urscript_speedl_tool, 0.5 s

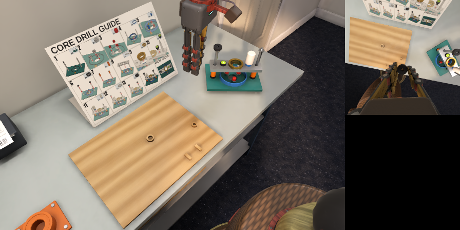R 58 425 521, -2 100 0, 54 1 84, 30. Camera 700, -1 78 62, 100 1 0

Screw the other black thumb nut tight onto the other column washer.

speedl(in_tool([-0.084, 0.213, -0.052, 0.00, 0.00, -1.19]), a=5)
rq_move(216)
